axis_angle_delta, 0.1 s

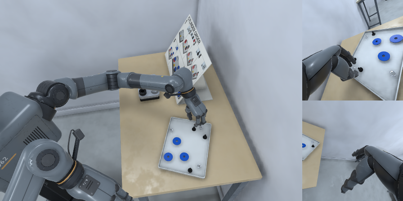R 506 -3 309, 0 0 -100, 100 0 0, 96, tips 17 -13 122, 29 106 123, 6 107 125, -18 107 121. L 592 468 71, -1 0 -100, -91 42 0, 22, tips 17 -27 124, 25 -66 125, 6 -66 125, -13 -40 66. Base. Camera 725 -72 915, -34 53 -78, 89 45 -9

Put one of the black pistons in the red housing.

right position: -0.1 0.0 0.0
left position: 0.8 -0.3 -1.1; rotation: -0.26 -0.65 -0.71 0.7; thumb: 0.0 0.0 0.0; index: 0.0 0.0 0.0; middle: 0.0 0.0 0.0; ring: 0.0 0.0 0.0
base: 0.0 0.0 0.0
